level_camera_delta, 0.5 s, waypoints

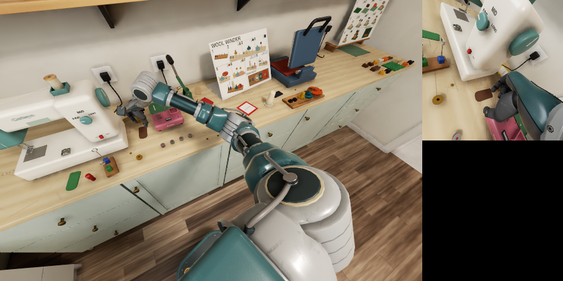R -305 465 445, 0 100 0, -91 0 42, 25, tips 15 19 124, 15 74 125, 7 44 74, -10 40 66, -22 40 59. Base. Camera 573, 0 80 60, 100 0 0

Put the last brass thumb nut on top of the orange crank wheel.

R493536393500486500500t500500500i500500500m500500500r500500499l500500499 B500500500
